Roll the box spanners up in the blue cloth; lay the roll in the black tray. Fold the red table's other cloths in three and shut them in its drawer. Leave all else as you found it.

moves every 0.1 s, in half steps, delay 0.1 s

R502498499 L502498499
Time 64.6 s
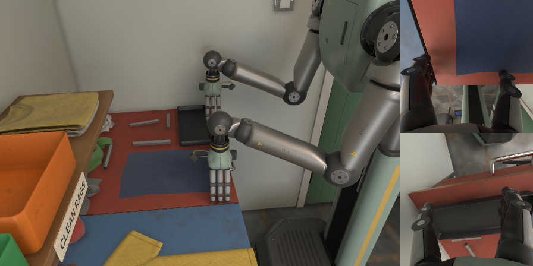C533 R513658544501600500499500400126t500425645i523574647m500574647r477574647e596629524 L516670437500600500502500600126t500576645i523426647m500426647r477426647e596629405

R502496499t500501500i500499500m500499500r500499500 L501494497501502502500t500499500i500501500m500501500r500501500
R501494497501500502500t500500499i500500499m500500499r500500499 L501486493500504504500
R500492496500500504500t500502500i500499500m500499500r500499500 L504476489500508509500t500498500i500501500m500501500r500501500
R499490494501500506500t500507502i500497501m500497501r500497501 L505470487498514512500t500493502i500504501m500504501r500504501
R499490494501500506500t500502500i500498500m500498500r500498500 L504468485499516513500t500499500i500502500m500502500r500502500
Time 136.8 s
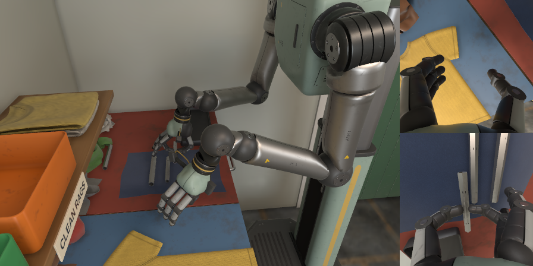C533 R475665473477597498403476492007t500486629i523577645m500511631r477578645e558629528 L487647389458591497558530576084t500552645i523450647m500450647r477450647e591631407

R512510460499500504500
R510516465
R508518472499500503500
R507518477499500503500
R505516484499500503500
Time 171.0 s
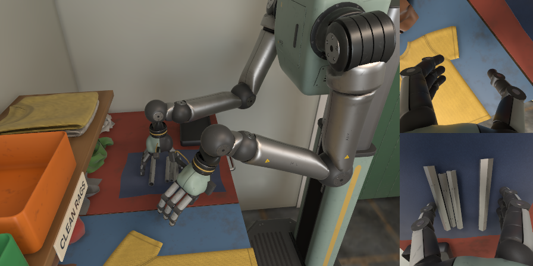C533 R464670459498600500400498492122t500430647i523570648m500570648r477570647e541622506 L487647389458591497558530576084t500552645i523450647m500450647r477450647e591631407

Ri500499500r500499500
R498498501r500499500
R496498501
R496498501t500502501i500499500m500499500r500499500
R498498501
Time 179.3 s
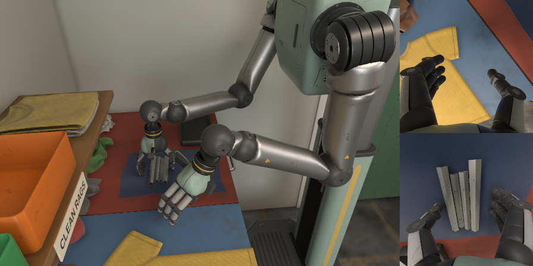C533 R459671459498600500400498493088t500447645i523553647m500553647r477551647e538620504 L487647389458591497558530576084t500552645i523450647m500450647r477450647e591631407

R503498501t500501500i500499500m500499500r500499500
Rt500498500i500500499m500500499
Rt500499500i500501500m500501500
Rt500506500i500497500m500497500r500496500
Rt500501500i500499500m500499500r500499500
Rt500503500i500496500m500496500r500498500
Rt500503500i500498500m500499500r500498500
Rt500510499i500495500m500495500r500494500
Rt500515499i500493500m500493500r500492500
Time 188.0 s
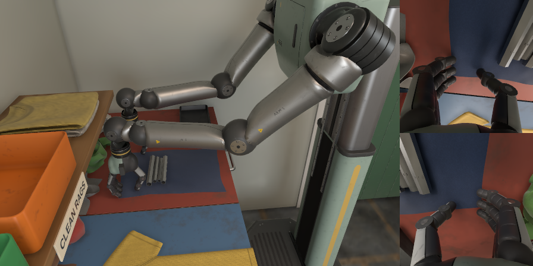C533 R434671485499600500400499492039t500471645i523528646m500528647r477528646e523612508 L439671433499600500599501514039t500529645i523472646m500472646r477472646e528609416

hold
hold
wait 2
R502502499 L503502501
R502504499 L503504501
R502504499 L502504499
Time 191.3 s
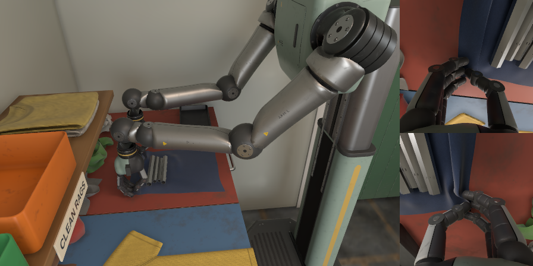C533 R439672485498600500400498492000t500499639i523502643m500515647r477498641e528615509 L443672433498600500599502514000t500506643i523495646m500490646r477495646e532612416

Ri500494498r500499500 L506508498t500498501i500504500m500505500r500504500
Rm500479493 Lt500497501m500505500r500504500
Rr500499500 Lm500503500
Rt500514491i500494497 Lt500491495i500505497m500507497r500506497
R505506503t500515491r500499500 Lt500480488i500511495m500514494r500511494
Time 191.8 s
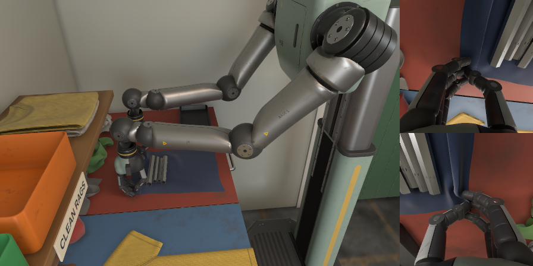C533 R439672485498600500400498492000t500499639i523502643m500515647r477497641e528615509 L443672433498600500599502514000t500504645i523499646m500491648r477499647e532612416

Ri500494497 Lt500474482i500514493m500519491r500514492
Lm500519492
Rm500478492r500499500 Lt500477484r500506497
Ri500494497 Lt500479485i500502499r500502500
R503506501 Lr500500501
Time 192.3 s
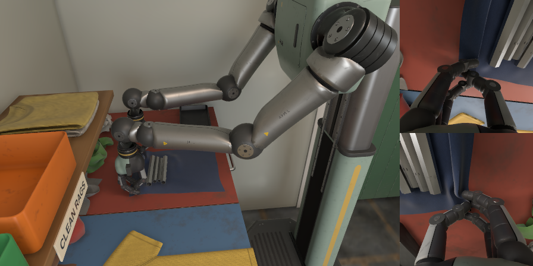C533 R439671485498600500400498492000t500500640i523501643m500516647r477496641e528615509 L443672433498600500599502514000t500498642i523513639m500488647r477513640e532613416

Rt500515490i500493497
hold
hold
hold
hold
Lt500479485
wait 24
L502496499t500479485
L504494501t500484490i500497502m500518494r500497502
L504492501t500498498i500487505m500512496r500487505
Rm500478492r500499500 L507492502t500506502i500485507m500510498r500485506
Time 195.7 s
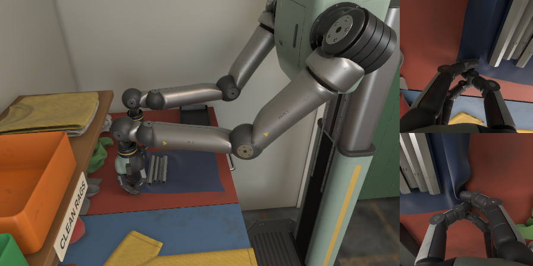C533 R439671485498600500400498492000t500500640i523497641m500515647r477496641e528615509 L444671433499600500599501514000t500498642i523512640m500487649r477512641e533613416

Rt500516490 L507492502t500511503i500483506m500506498r500483505
L505496503t500511502i500485503m500501498r500486503
Lt500511500i500486501m500496498r500487501
Rm500477491 Lt500512499i500487500m500492499r500487500
Lt500512499i500488500m500489500r500487500
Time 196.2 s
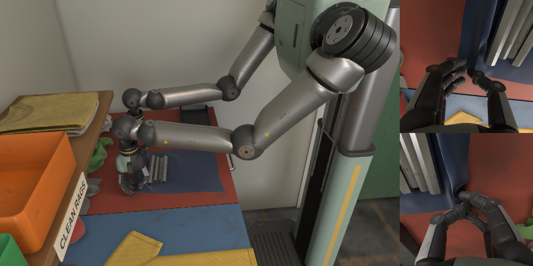C533 R439671485498600500400498492000t500500640i523496641m500516647r477495641e528615509 L445670434499600500599501514005t500512645i523490646m500489646r477490646e533613416

Lt500513500i500488500m500488500r500487500
Lt500513500i500488500m500488500r500488500
hold
Lt500506500
hold
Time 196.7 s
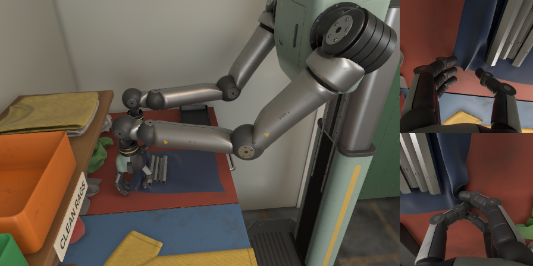C533 R439671485498600500400498492000t500500640i523496641m500516647r477495641e528615509 L445670434499600500599501514036t500528645i523474646m500474646r477474646e533613416

hold
hold
L503496501500504500500t500499500
L501494504500510500500i500501500m500502500r500501500
L500492506500518500500t500498500m500501500
L500490506499522498500t500491498i500504499m500505499r500504499
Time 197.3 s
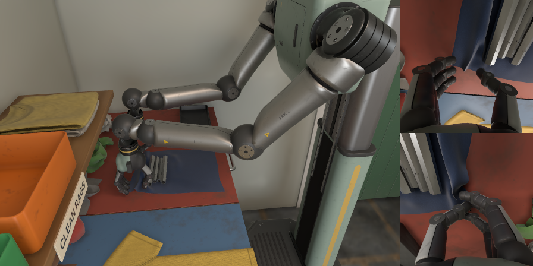C533 R439671485498600500400498492000t500500640i523496641m500516647r477495641e528615509 L444670434499600500600501509038t500529645i523473646m500473646r477473646e533613416

L500492506499524498500t500498500i500502500m500502500r500502500
L501496508499526498500t500498500r500501500
L503498509500526500500t500491497i500505499m500505499r500505499
L503500509500526500500t500499501i500502501m500502501r500501501
L501504510500524500500t500499500i500501500m500501500
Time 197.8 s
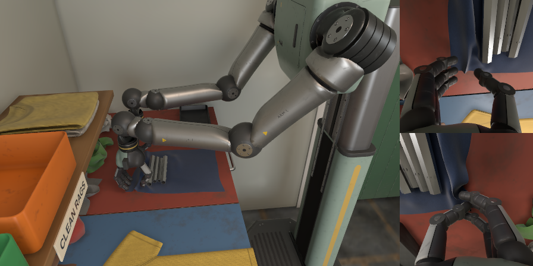C533 R439671485498600500400498492000t500500640i523496641m500516647r477495641e528615509 L445669437500600500599500483025t500521643i523477646m500478646r477477646e532612417

L501506510500522500500t500494499i500503500m500504500r500503500
L503510508500516500500t500502501i500499500m500501500r500499500
L503512503i500501500r500501500
L501508502502502499500m500498500
hold
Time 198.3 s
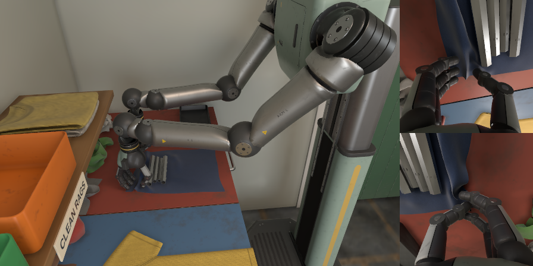C533 R439671485498600500400498492000t500500640i523496641m500516647r477495641e528615509 L445671438500600500596500471025t500522644i523478646m500479646r477477646e532612417

Lm500499500
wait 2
L502500499
L502502499
L502504499
L502504499
L502504499
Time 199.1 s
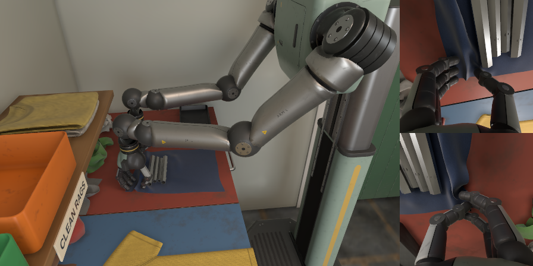C533 R439671485498600500400498492000t500500640i523496641m500516647r477495641e528615509 L444672439500600500596500471028t500524645i523478646m500478646r477478646e532612418

L502506499
hold
L502504499t500499500m500501500r500501500
Lt500498499
Lt500491497i500504499m500504499r500504499
Lt500485495i500507498m500507498r500508498
Lt500484495i500508498m500508498r500508498
Lt500488496i500507499m500507499r500507499
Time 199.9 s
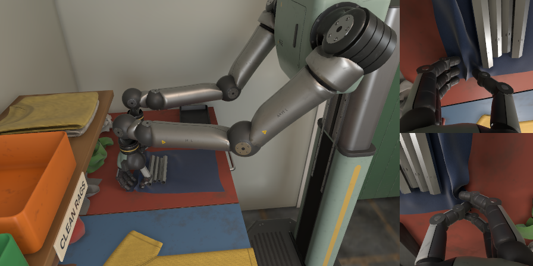C533 R439671485498600500400498492000t500500640i523496641m500516647r477495641e528615509 L444672439500600500596500471019t500517643i523481645m500481645r477481645e532612418

Lt500492497i500506499m500506499r500506499
Lt500497500i500503500m500503500r500503500
L502502499t500502502i500501501m500501501r500501501
Lt500505503i500499501m500499501r500499501
L502504499t500505503
Lt500505503i500498501m500498501r500498501
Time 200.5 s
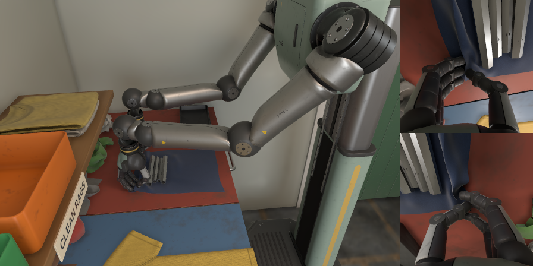C533 R439671485498600500400498492000t500500640i523496641m500516647r477495641e528615509 L444673439500600500596500471002t500508641i523488645m500488645r477489644e532612418

hold
Lt500504502i500497502m500497502r500497502
Lt500505502
L502504499t500502501
L502504499t500497500i500500501m500499501r500499501
Lt500494498i500501500m500501500r500501500
L503502501t500493498i500502500m500502500r500502500
Lt500489495i500505498m500505498r500505498
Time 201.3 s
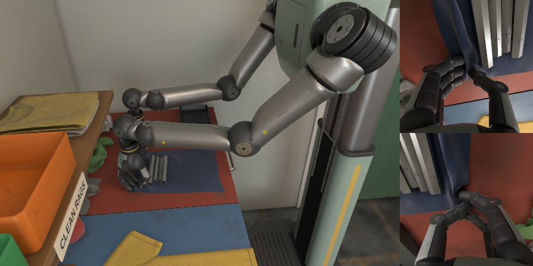C533 R439671485498600500400498492000t500500640i523496641m500516647r477495641e528615509 L444672438500600500596500471005t500511643i523488646m500488645r477489645e532612418

L502504499t500490495i500506498m500506498r500505498
Lt500490495r500505498
Lt500492496
Lm500506499r500502500
Lt500492496i500502499
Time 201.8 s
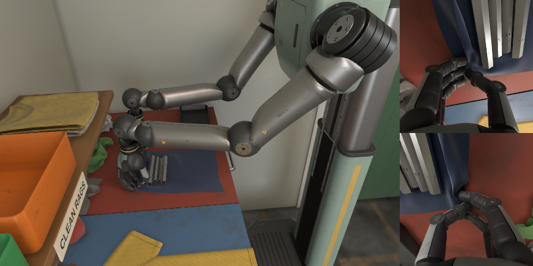C533 R439671485498600500400498492000t500500640i523496641m500516647r477495641e528615509 L444673439500600500596500471000t500505641i523494644m500489645r477495643e532612418

hold
Lm500507498
Li500502500r500501500
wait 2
R504502501500500500500 L504500499499500503500t500491496
R509496501501500502500 L508496497499498504500
R511490501500502506500 L509490497499496509500m500508498
R511484501499502509500m500476491 L509484497499496511500r500501500
R513478500499500511500 L512482498499496511500i500502499
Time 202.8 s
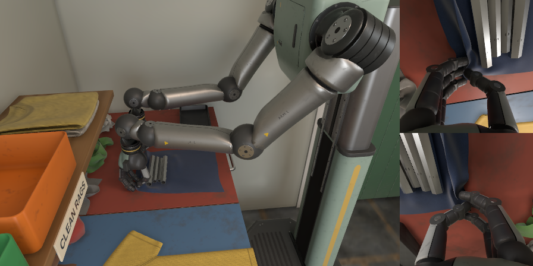C533 R440671485496600500400496493000t500501640i523496641m500516648r477495641e530617510 L445672438497600500596503473000t500504641i523495644m500488646r477496643e535614417

R515480501500500513500 L511482496498496513500
R515480501500500513500i500498499r500499499 L511482496498496513500t500492496m500510497r500501500
R517480501500500513500m500475490 L513484496500496513500
R518482503499500511500 L513486496500496513500
R520484502497500511500t500515491 L515486495500496513500i500503500
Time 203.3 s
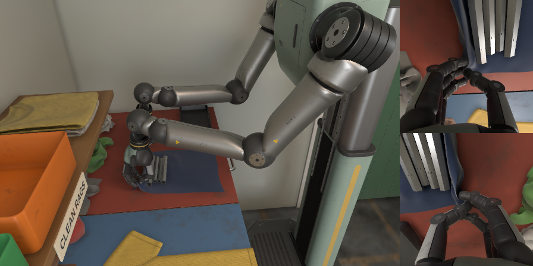C533 R443665485484599499401484493000t500502639i523496641m500516649r477495640e537622515 L448667437485599498596514476000t500504641i523495644m500488646r477497643e542619413

R520484502498500513500 L517486494500494513500
R522486503499500511500i500497499 L517488494500494513500i500503499
R522488503501500510500 L520490496499496511500t500491496r500501500
R522488503499500511500t500515490m500474489r500499500 L520494498501496510500
R523492505499500509500i500496498 L520494496501496510500
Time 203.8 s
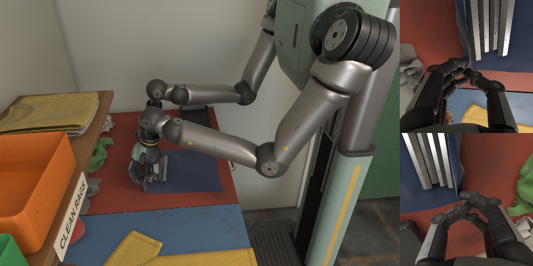C533 R448662486474597498404474493000t500503639i523497642m500517649r477494640e545625520 L452664437474596497595525480000t500504641i523495644m500488646r477497643e550624408

R525492504499500509500m500473489 L522494495499496511500i500504499m500511497
R522492503501500508500 L520494496499496511500m500511496
R520492504501500508500 L520496496501498508500r500501500
R516494503500500506500 L516496497500498506500t500490495i500505498m500512496
R514496504499498504500 L514498497499498504500
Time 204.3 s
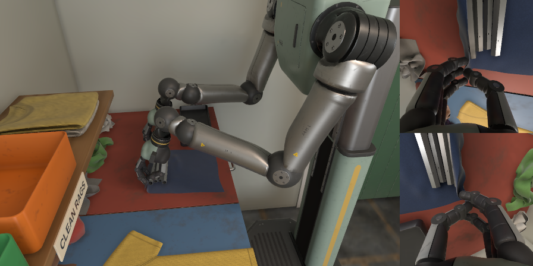C533 R454660486466594498406466494000t500503639i523497642m500517649r477493640e552628525 L456662437465594497592534483000t500503642i523494645m500488647r477498643e557626402

R508496504i500495498
L503498497501500502500
hold
Rr500499500 L501500496i500505498r500501500
hold
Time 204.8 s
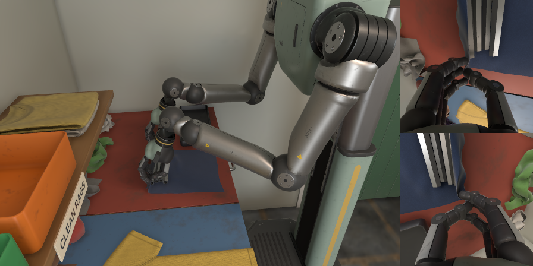C533 R455659486464593497407464493000t500503639i523497643m500517649r477493640e554628527 L458662437462593497592537484000t500503642i523494645m500488647r477499643e559627399

hold
Rt500515490
hold
hold
hold
Ri500495497
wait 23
R506500504501500502500 L505500496
R511502503 L509500497
R516502503501500502500 L515500499498500501500
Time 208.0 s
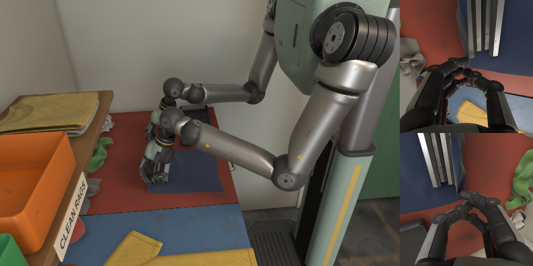C533 R456659486463593497407463493000t500504639i523497643m500517650r477493640e555628528 L459662437462593497592537484000t500503642i523494645m500488647r477499643e559627399

R518502504501500502500 L516502499
R520504504501500504500 L518502498499498503500
R520506502499500504500 L521502499
R520506504m500472489 L521502499499500503500i500505498
R522504503501500502500 L522502501
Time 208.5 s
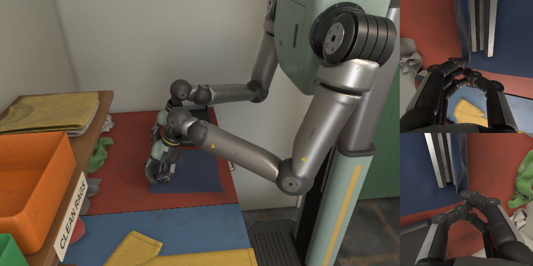C533 R461661486460592497408460494000t500504639i523496642m500517650r477493640e560629532 L464663437460592496591539484000t500503642i523495645m500488647r477499643e562627395

R522506501501500504500 L521504499501500502500
R520508504 L521506499
R520508504 L521506499t500489495
R520508504 L519506500498500501500
R520508502 L519506500
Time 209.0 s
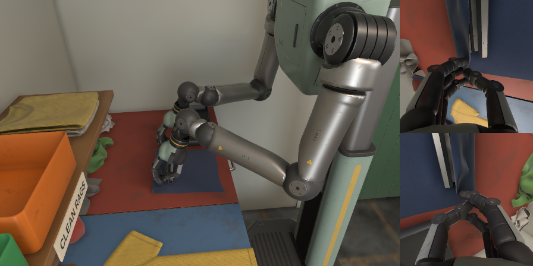C533 R467663487459591497409459493000t500504639i523496642m500517650r477493640e564629537 L469664438459591496590540484000t500503642i523495645m500487647r477499643e566628391

R520508502501500502500 L521506499501500502500m500513495
R522508503 L521508499501500502500t500489494i500506498r500501500
R522508503 L522508501
R520510502 L519508500
R518512503 L519508500m500514495
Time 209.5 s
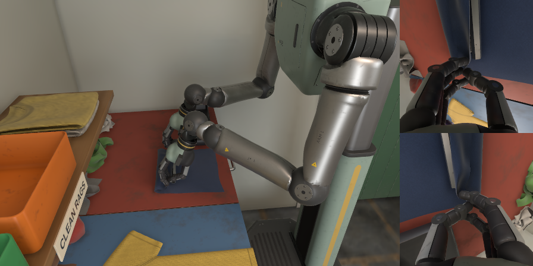C533 R471665487458591497410458493000t500504639i523496642m500517650r477493640e566629540 L474666438458591496590541484000t500503643i523495645m500487648r477500643e568627387

R518512504 L519508500
R518512504 L519510500
R516510503 L517510501
R513510502 L515508501
R513508502 L513506500
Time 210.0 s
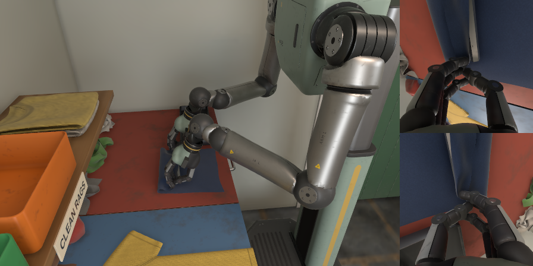C533 R475668487458591497410458494000t500504639i523496642m500517650r477493640e570628543 L478669439458591497590541484000t500503643i523495645m500487648r477500643e570627384

R511506503 L510504499
R507504502 L506502498
hold
hold
L502500499
hold
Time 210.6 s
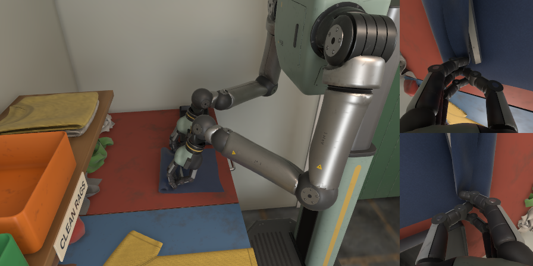C533 R477669487458591497410458494000t500504639i523496642m500517650r477493640e571628544 L480670439458591497590541484000t500503643i523495645m500487648r477500643e571627383

hold
hold
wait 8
R503498501 L502496499
R506494498 L504492499
R506492498 L504490499
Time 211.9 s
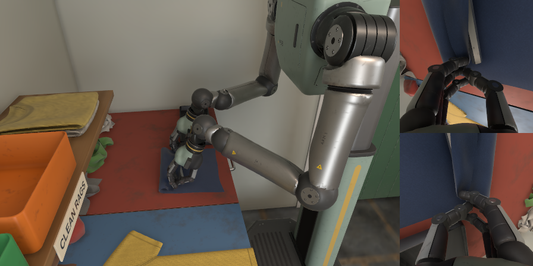C533 R477669487458591497410458494000t500504639i523496642m500517650r477493640e571628545 L480669439459591497590540484000t500503643i523495645m500487648r477500643e571627383

R506492498 L504490501
L503494501
hold
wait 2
R504498501 L504498501
R506498500t500509494i500499499m500476490r500503501 Lt500492496i500503498m500512496r500499500
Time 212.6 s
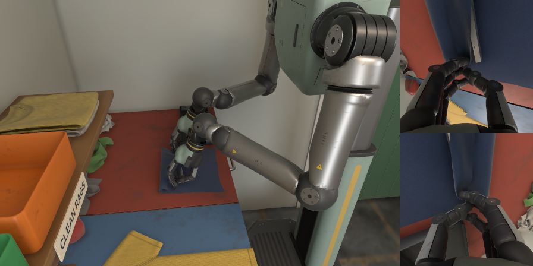C533 R478668487458591497409458493000t500504639i523496642m500517650r477493640e570628546 L480668439459591497590540484000t500503643i523496645m500487648r477500643e571627382

R506498500t500496502i500508503m500486494r500511505 L504498501t500502500i500497500m500505498r500492502
R506496500t500489505i500511504m500489496r500514506 L506498500t500506502i500496502m500504499r500492503
Rt500483506i500514504m500494496r500515505 Lt500511503i500492502m500500499r500489503
R506498498t500485506i500508503m500491496r500508503 L504498501i500496502m500503499r500495502
R506498498t500484504i500507501m500496496r500507501 L504498501t500509501i500494500m500498499r500494501
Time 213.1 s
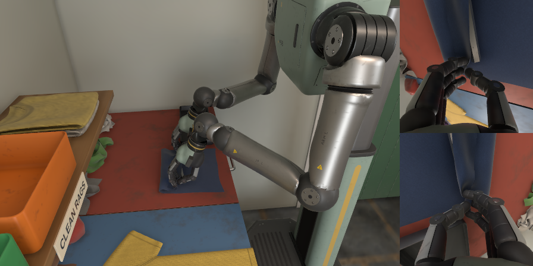C533 R479668487458591498410458493000t500496642i523505645m500513649r477505645e570627547 L481668439459591496590541484001t500507644i523492646m500489647r477493646e571627382

R506498500t500490501i500507500m500504499r500507500 L506498500t500508500i500493500m500495500r500493500
Rt500491500i500509500m500510501r500510501 Lt500508500i500491500m500492500r500491500
Rt500495499r500508500
Li500496500
hold
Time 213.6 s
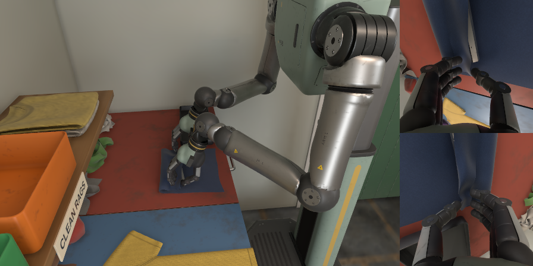C533 R480668487458591498410458493018t500480645i523517647m500516646r477517647e570627548 L482668439459591496590540484019t500519645i523482647m500483647r477483647e572627381

Rr500501500
R502496499i500501500m500501500r500501500 L502496499t500501500i500499500m500498500r500499500
R502494499m500501500 L502490499
R501490502t500498500i500502500m500502500r500502500 L500484500t500502500i500498500m500498500r500498500
R501486502m500502500 L501480502t500503500i500497500m500497500r500497500
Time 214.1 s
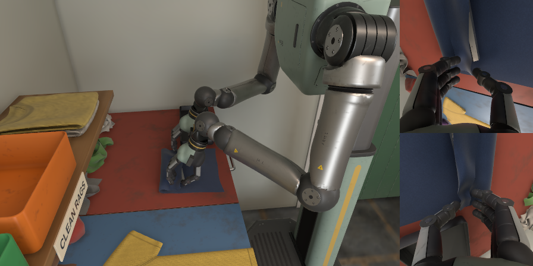C533 R480667487458591498410458493023t500479645i523519647m500519647r477519646e570627548 L482666439459591497590540484024t500521645i523480647m500480647r477480647e572627382

R501484502t500498500i500503500m500503500r500503500 L503476501t500502500i500499500m500499500r500499500
R503482501t500498500 L503474501t500504500i500496500m500496500r500496500
R503480501t500498500i500502500m500502500r500502500 L499476503t500501500i500499500m500499500r500499500
R501480502t500497500i500502500m500502500r500502500 L497480505501498497500t500504500i500496500m500496500r500496500
R501480502i500502500m500502500r500502500 L496484508501496496500t500501500i500499500m500499500r500499500
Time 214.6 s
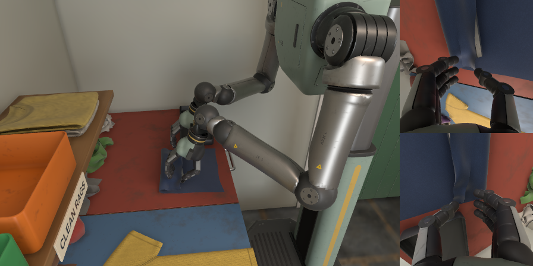C533 R480663488458591498410458493028t500476645i523522647m500522647r477522646e568627549 L482661439459591497590540484030t500525645i523477647m500477647r477477647e571627383

R501482504t500497500i500503500m500503500r500503500 L497486509502496493500t500504500i500496500m500496500r500496500
R504482507 L494490513501494491500t500501500i500499500m500499500r500499500
R507484515t500497500i500503500m500503500r500503500 L494492513501494491500t500504500i500496500m500496500r500496500
R505484522 L494492513501492489500t500501500i500499500m500499500r500499500
R501486529t500497500i500503500m500503500r500503500 L494492513499492490500t500504500i500496500m500496500r500496500
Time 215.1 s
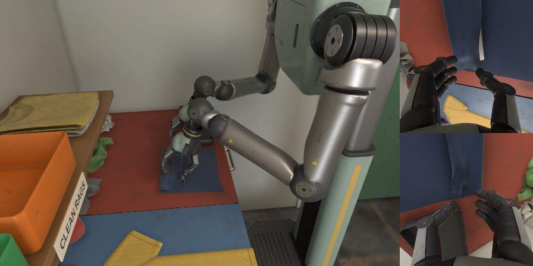C533 R480658490458591497409458494035t500473645i523526647m500526647r477526646e570627548 L480658442465594498593535489037t500528645i523473647m500473647r477473647e570629392

R502486533501500502500 L492492513501494491500t500501500i500499500m500499500r500499500
R505486534t500497500i500503500m500503500r500503500 L494492513501496491500t500504500i500496500m500496500r500496500
R505486534 L496494512501494491500t500501500i500499500m500499500r500499500
R505486534t500497500i500503500m500503500r500503500 L496494514502494493500t500504500i500496500m500496500r500496500
R505486534i500502500m500502500r500502500 L496498514502496493500t500501500i500499500m500499500r500499500
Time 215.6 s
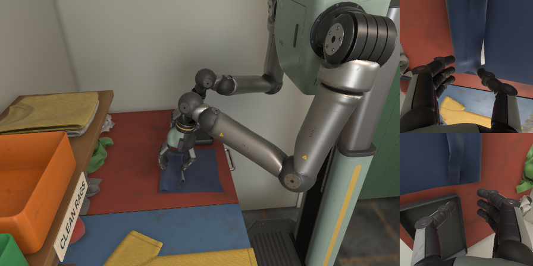C533 R481654500458591497410458494043t500469645i523530647m500530647r477530646e578628547 L478657446474597498597526495044t500531645i523470647m500470647r477470647e564628401

R504486532t500497500i500503500m500503500r500503500 L495498516502496493500t500504500i500496500m500496500r500496500
R504488532i500502500m500502500r500502500 L495500516502496493500t500501500i500499500m500499500r500499500
R505490534t500497500i500502500m500502500r500503500 L495500516502496493500t500505500i500496500m500496500r500496500
R506492536r500502500 L497502516500496494500t500502500i500499500m500499500r500499500
R505492534t500497500i500502500m500502500r500502500 L497500516500496494500t500505500i500496500m500496500r500496500
